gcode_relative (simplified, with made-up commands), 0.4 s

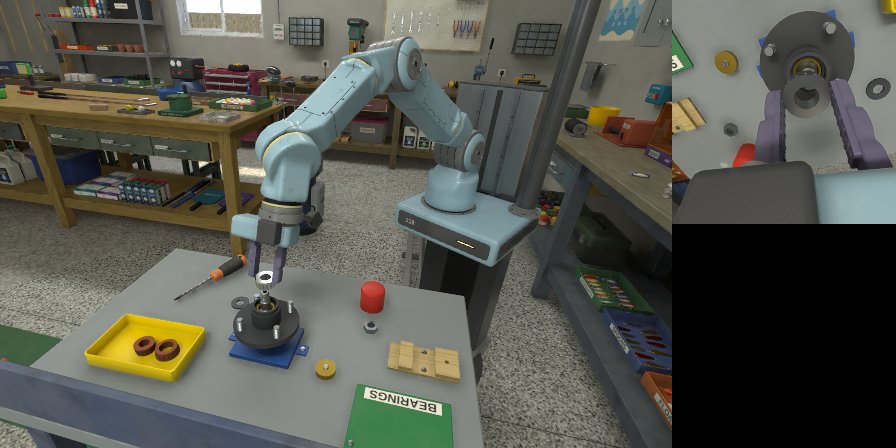R 758 68 164, 28 12 -95, 42 -91 0, 32. Camera 1024 470 505, -63 -63 -46, -72 70 3

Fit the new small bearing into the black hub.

G91 G1 X1.6 Y-4.4 Z-6.1 A0.0 B0.0 C0.0 S0.2
